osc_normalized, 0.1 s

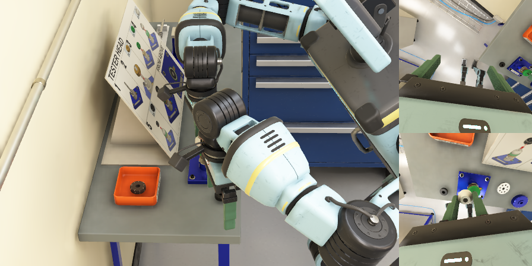R 468 -121 124, 1 0 -100, 9 -100 0, 32. L 507 190 211, 0 0 -100, 0 -100 0, 110. Base. Camera 743 1085 1091, -17 -77 -61, -97 24 -3

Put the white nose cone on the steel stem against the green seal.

[-0.023, -0.028, -0.009, -0.001, 0.000, -0.019, 0.60, 0.000, 0.000, 0.000, 0.000, 0.000, 0.000, -1.00, 0.000, 0.000, 0.000]
